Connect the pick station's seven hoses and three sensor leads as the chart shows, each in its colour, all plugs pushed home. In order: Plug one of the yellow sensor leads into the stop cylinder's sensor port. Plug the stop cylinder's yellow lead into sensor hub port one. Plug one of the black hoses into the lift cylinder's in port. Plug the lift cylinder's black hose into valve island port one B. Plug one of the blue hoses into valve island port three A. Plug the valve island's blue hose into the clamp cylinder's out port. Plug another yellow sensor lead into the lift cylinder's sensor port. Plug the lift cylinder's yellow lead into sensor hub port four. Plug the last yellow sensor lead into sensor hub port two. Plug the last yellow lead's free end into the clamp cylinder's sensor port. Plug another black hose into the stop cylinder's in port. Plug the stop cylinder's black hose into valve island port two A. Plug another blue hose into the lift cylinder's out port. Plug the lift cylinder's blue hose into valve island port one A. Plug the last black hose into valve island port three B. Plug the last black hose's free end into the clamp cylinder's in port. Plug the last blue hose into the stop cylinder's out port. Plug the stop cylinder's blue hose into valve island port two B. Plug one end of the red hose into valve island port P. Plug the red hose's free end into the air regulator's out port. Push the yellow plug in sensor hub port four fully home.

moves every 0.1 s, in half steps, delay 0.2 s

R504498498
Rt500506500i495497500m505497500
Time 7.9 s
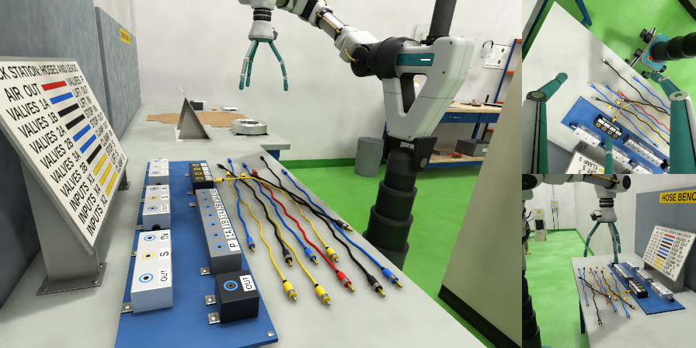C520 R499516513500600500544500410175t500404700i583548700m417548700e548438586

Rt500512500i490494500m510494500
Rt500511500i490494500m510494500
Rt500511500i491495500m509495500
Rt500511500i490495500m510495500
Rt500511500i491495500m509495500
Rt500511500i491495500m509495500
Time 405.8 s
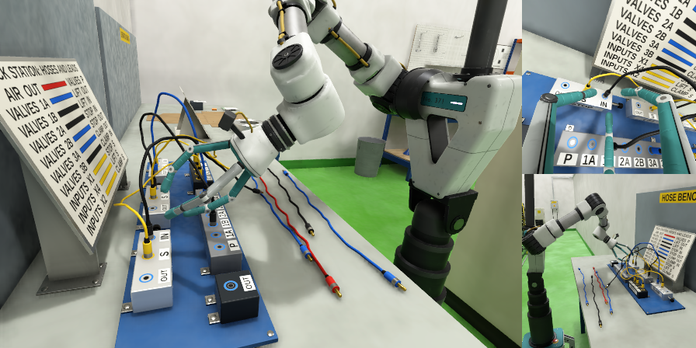C520 R468558364422563496495500600055t500466699i530517700m471517700e521463440

R587410521505494452500t500506500i494496499m506496500
R560438547504484458500t500512500i489494500m511494500
R537470588504472462500t500512500i490494500m511494500
R527486628506460462500t500502500i498499500m503498500e472524693
R526492652508452460500t500512497i485491495m516491495e478542717
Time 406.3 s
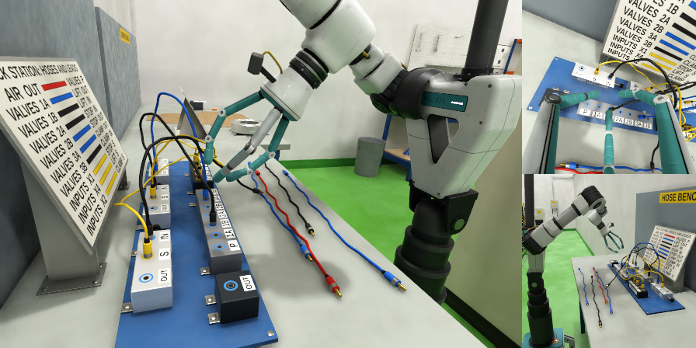C520 R486543368440580495491499600036t500475699i522512700m479512700e523455453

R525496666512446461500t500503500i497499500m502499500e490560720
R527502664514444461500t500508498i490494497m511494497e501574700
R527508662518444461500t500498501i505503502m494503502e513578677
R528520656522446461500i504502502e518578649
R528534652524448463500t500497502e521576625
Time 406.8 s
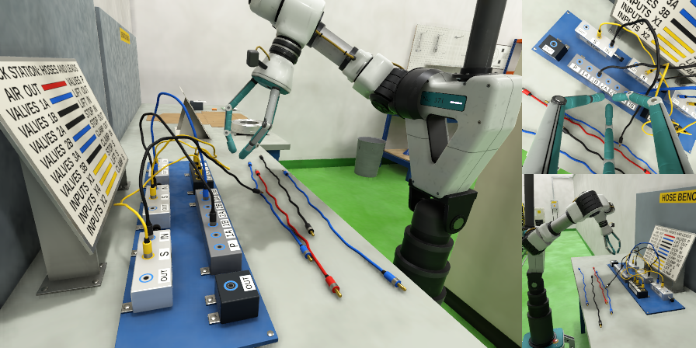C520 R493543399467593485458500591012t500485698i510506697m491505697e520462493

R526558642526450467500e519572599
R525582630526454471500e516570583
R522594609523460477500e511562561
R519598585519468483500
R513586557513478489500
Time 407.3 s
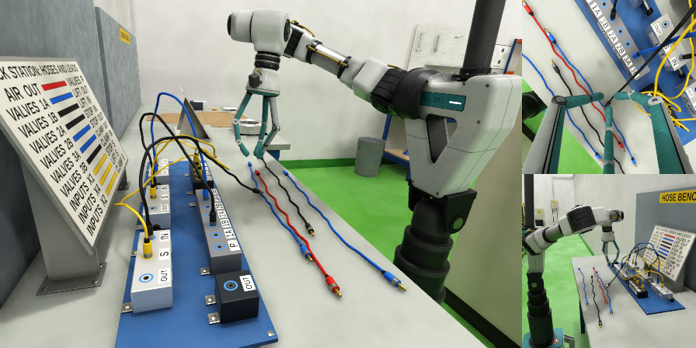C520 R500554428493600493429500571023t500482700i516509700m484509699e525477518

R510570535508486494500
R507546518
R506524508
R504510502502500500500
hold
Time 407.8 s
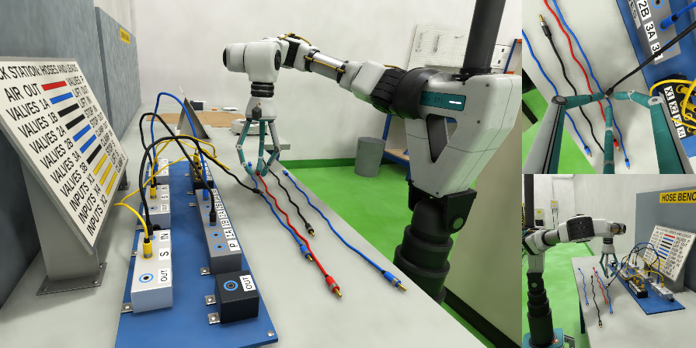C520 R502569439500600499421501561023t500482700i516509700m484509699e525486524

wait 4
R502496496
hold
hold
R502496498
hold
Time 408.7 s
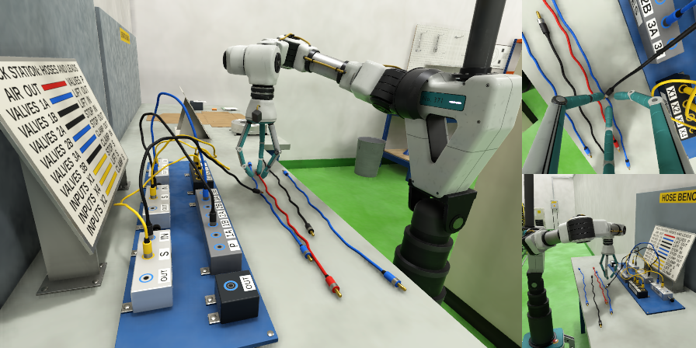C520 R502570439500600500421500561023t500482700i516509700m484509699e525486524

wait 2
R506506502494502506500
R508514508487506509500
R509524513481508515500
R511526515479508517500
R511524513479508517500
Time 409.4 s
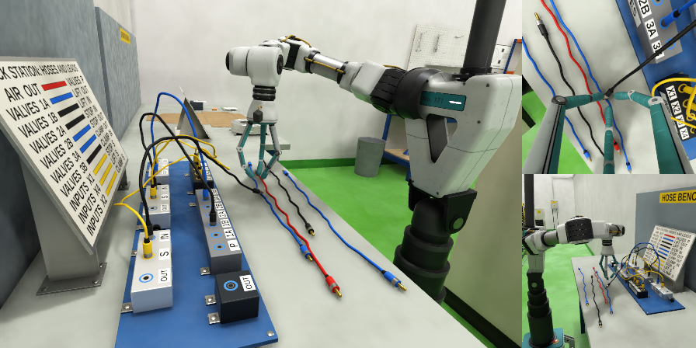C520 R502572439497600496422500562023t500482700i516509700m484509699e526487526

R510518509483506513500
R508510504
R504504500496502504500
hold
hold
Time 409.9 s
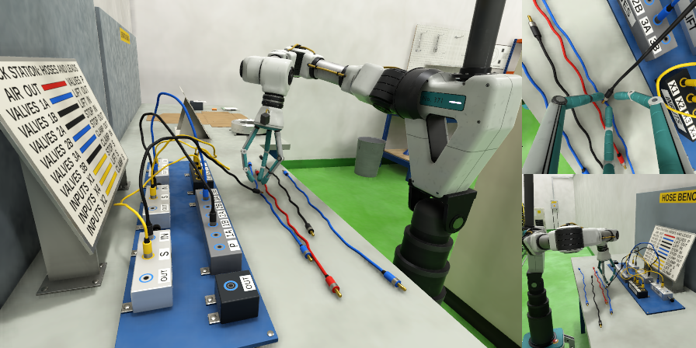C520 R503576441488598485425500566023t500482700i516509700m484509699e533493536

hold
R504504498494500506500t500498500i502501500m498501500
R504510498487500509500
R504514500483500515500m499501500
R502516502481500517500
R502522500481500519500
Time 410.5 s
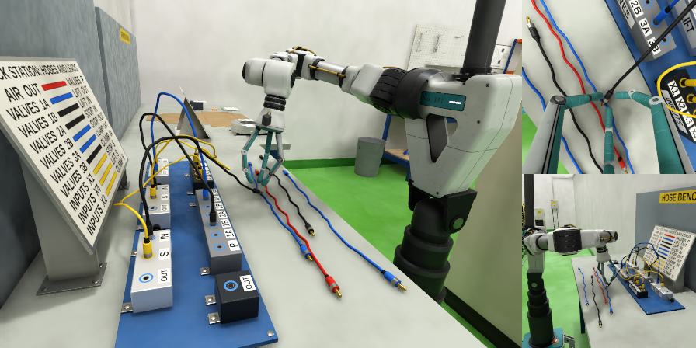C520 R503577441484597482425500566027t500480700i517510700m482510699e535495538

R502524498481500515500
R502526498487500511500
R502524498
R502518498
R504514498
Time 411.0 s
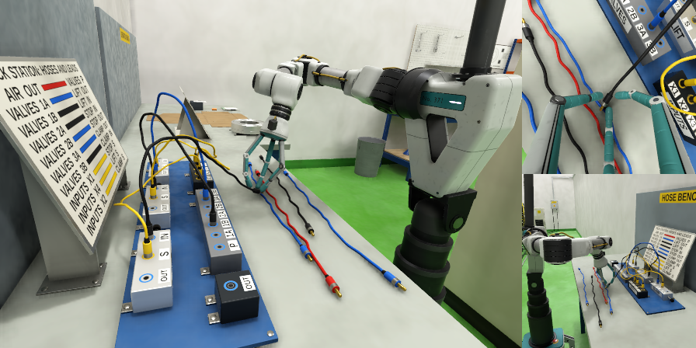C520 R502582440474592470425500566027t500480700i518510700m483510699e542501546

hold
hold
hold
R502498498
hold
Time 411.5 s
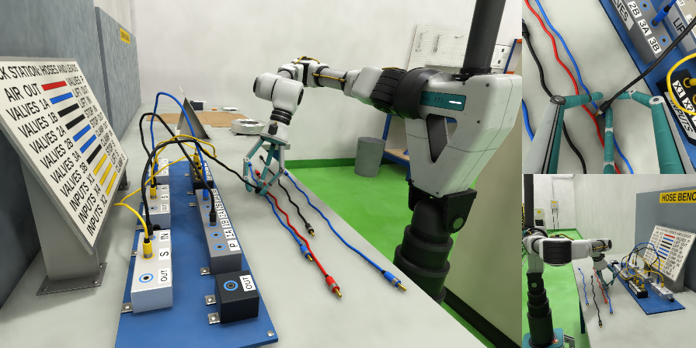C520 R502584440474592470425500566027t500480700i518510700m483510699e543502546

hold
Rt500502500i498499500m501499500
Rt500506500i495497500m504498500
Rm504498500
Rt500506500i495497500m504498500
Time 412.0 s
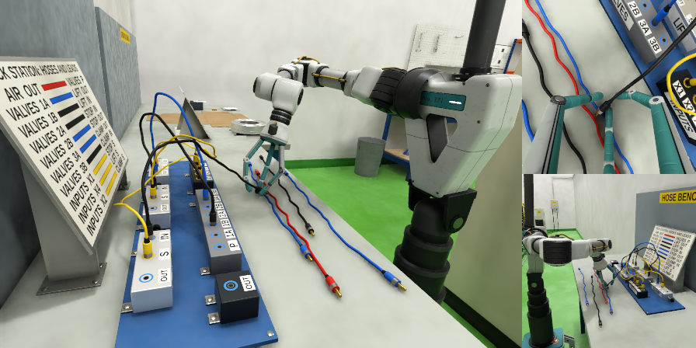C520 R502584440474592470425500566025t500481700i517509700m483510699e543502546

Rt500506500i495497500m504498500
Rt500506500i495497500m504498500
Rt500502500i495497500m504497500
Ri495497500m504497500
Rt500499500i495497500m504497500
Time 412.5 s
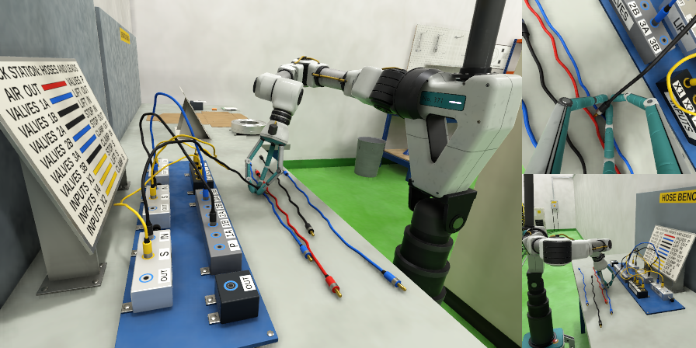C520 R502584440474592470425500566008t500491700i508505700m489507700e543502546

Ri495497500m504497500
Ri495497500m505497500
Ri495498499m505497499
Rt500503499i497499498m504498498
Rt500510496i489495494m512494494
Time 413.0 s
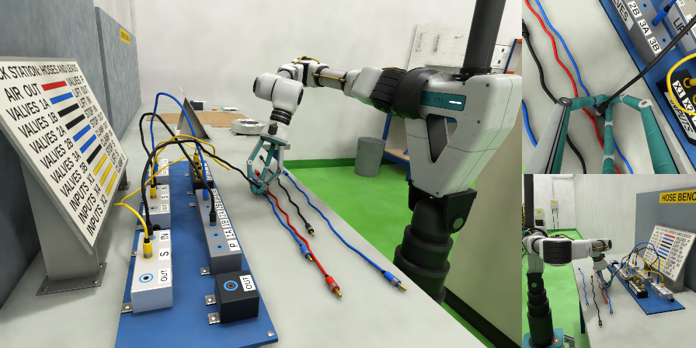C520 R502584440474592470425500566001t500490700i503501701m493503701e543502546

Rt500516494i481491490m519490491
Rt500517493i478488488m522488489
Ri478488489
R502492498
R502488498m521489490
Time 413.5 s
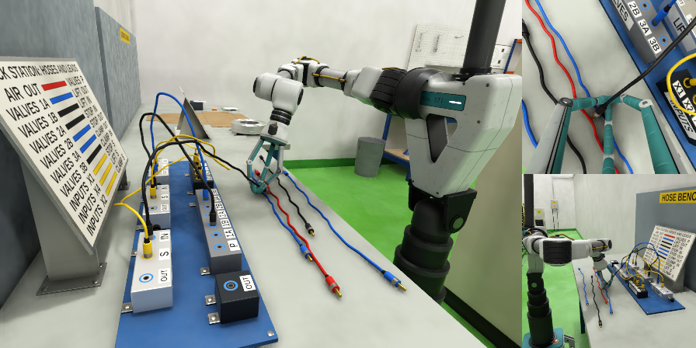C520 R502584440474592470425500566000t500494698i503501700m495502699e543502546

R502480498t500513495i480489490m519490491
R504476498i481490491m518491492
R504466500494500506500m519490491
R506454502483500513500i479488490
R508448504477500521500
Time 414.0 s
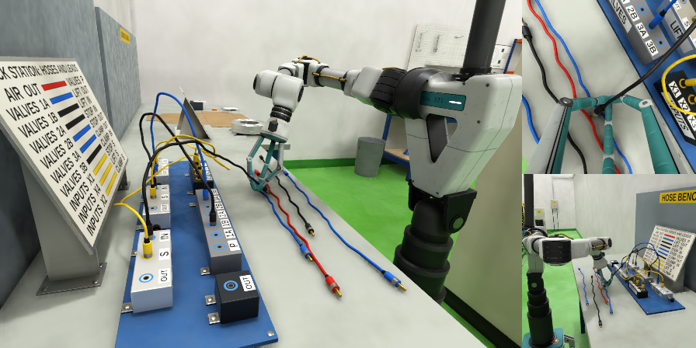C520 R502581440474592470425500566000t500494698i503501700m495502699e543502546

R510448507473500525500i478488490m520490491
R508460504479500519500t500514495i478488489
Ri477487489
R502488498m521489490
Rt500515494i477487488
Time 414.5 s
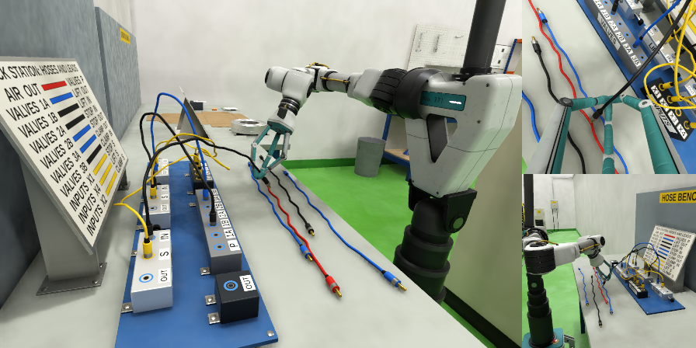C520 R502573441463583458425500566000t500494698i503501700m495502699e556507555

hold
hold
R504496496
R511482487502502498500
R521466475504506496500
R532444460508508494500e450450467
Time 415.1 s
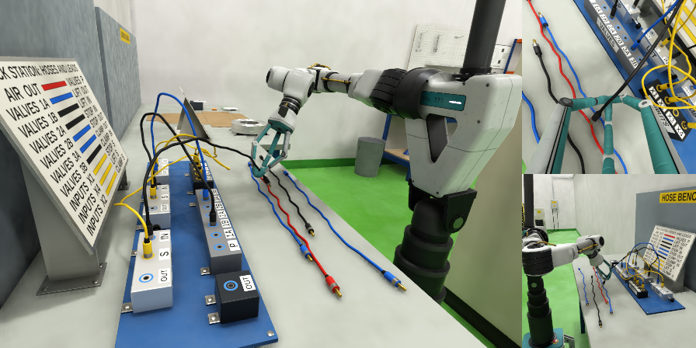C520 R502571440462582456425500566000t500494698i503501700m495502699e558508556

R543430448510510493500e433426450
R551428437511514491500
R558438427511518491500
R563456417509522490500
R567472411506526492500
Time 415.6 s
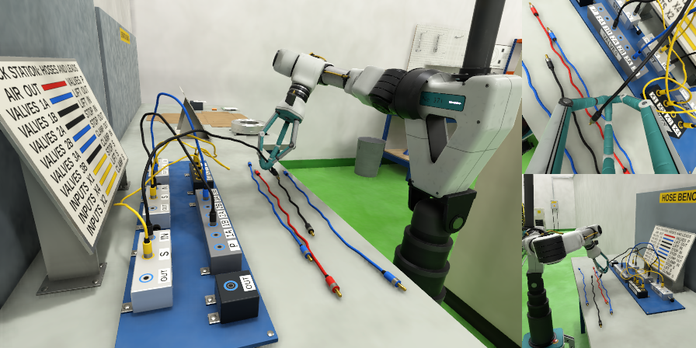C520 R508562433463585462428500570000t500494698i503501700m495502699e546497548

R569480410506528494500e416394353
R569484408504528494500e428400342
R569486408504528494500e445404331
R569486408502528494500
R563488405502530494500
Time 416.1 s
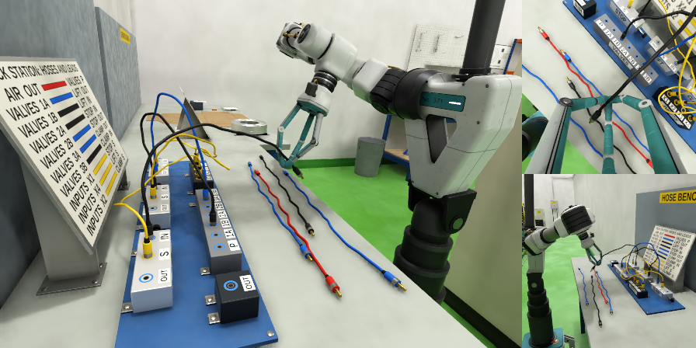C520 R520556417462589473442500581000t500494698i503501700m495502699e527474520

R557492401502532492500
R548498396502534492500e491456329
R542502392502534492500e499468336
R534502392502536494500e508476344
R532504390500536494500e512490352
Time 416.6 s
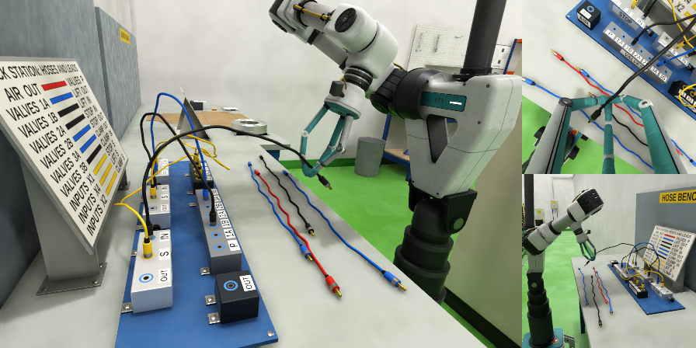C520 R532554398462591483460500592000t500494698i503501700m495502699e520459484

R530504389500536494500e518498361
R530506389500536492500e521504369
R526506389500536492500e523512377
R522510389498536492500
R512514390498536492500
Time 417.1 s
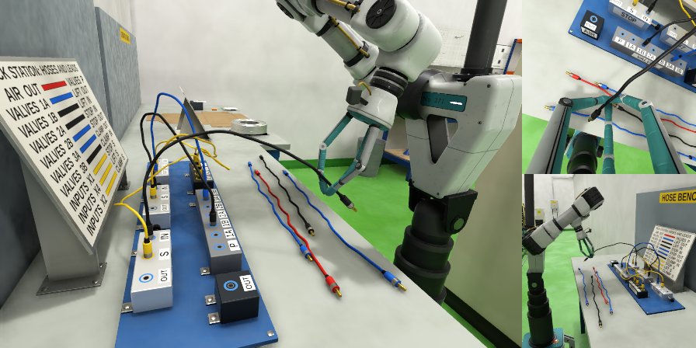C520 R537555377464593495485500599000t500494698i503501700m495502699e523456452

R502518392498536492500
R494520392498534492500
R492524391498534492500
R490526391496534494500
R492530393496534492500
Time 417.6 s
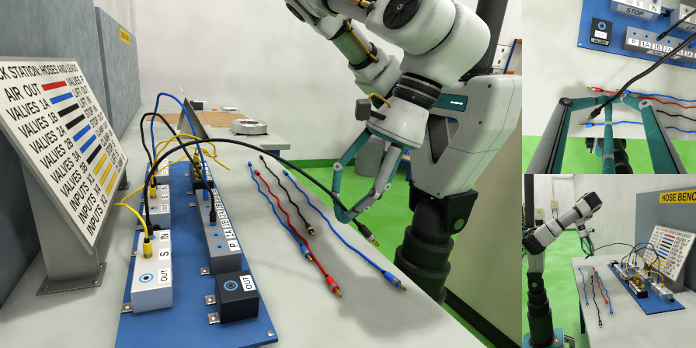C520 R539559356469595503510500599000t500494698i503501700m495502699e527462430

R493546407495528490500
R498562426495522486500
R499572450493516484500
R502572468493510484500
R503560480493506488500
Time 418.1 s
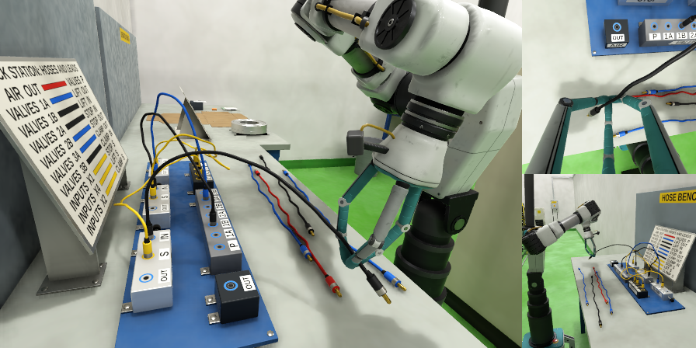C520 R538566336478597508531499595000t500494698i503501700m495502699e530473414

R505546488495502490500
R504528494
hold
hold
hold
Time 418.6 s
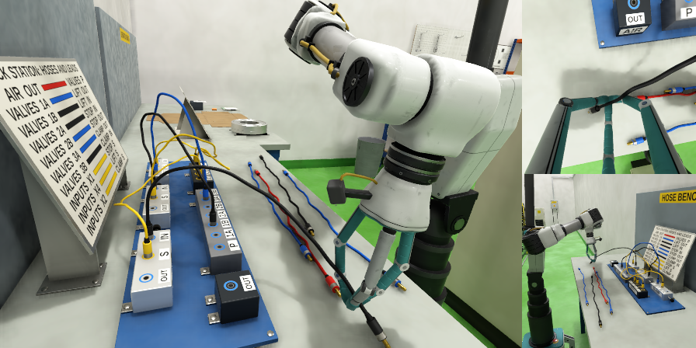C520 R538578331487599505536500593000t500494698i503501700m495502699e527483411

hold
R502498500500502500500
hold
R512498497498502498500
R522500493498500496500
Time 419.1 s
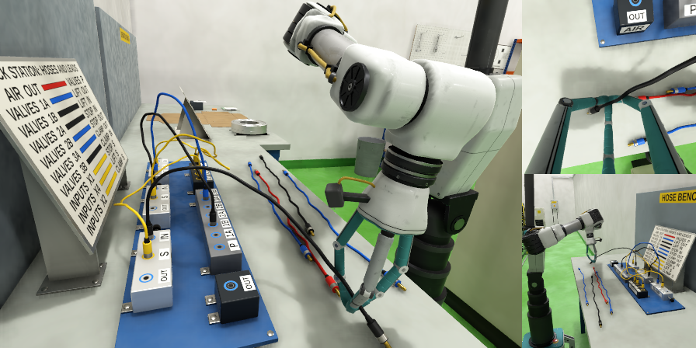C520 R538579331487599505536500593000t500494698i503501700m495502699e527484412

R535500488496500494500
R541502484496500492500
R545504484497500490500
R545508484497500490500
R545512484497500490500
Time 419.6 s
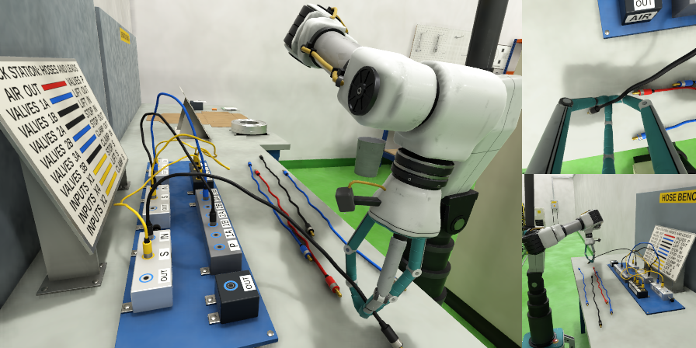C520 R543580329491600503536500593000t500494698i503501700m495502699e527485411

R543516484497500490500
R539518486496500492500
R535516488496500494500
R529514490498500494500e507508490
R522510493e504510492
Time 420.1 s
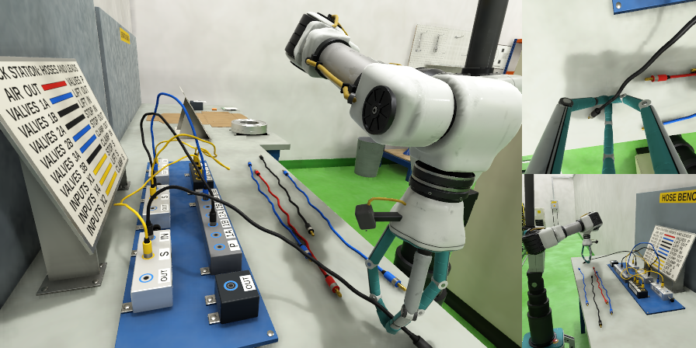C520 R552583326498600501536500593000t500494698i503501700m495502699e528489408

R514506495t500507496i486493492m513494493e502506498
Rt500494499i503502497m497503498
Rt500485501i515509499m487509500
Rt500485502i516510501m486509501
Rm490506502
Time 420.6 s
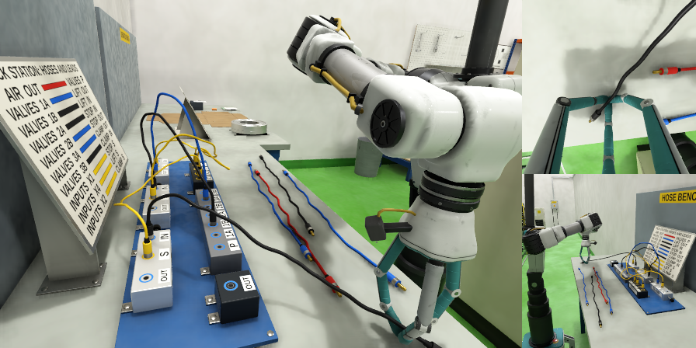C520 R556585324500600500536500593002t500490697i505502698m493503698e529490407

hold
hold
hold
R502488502
R502478502t500502500i498499500m503498500
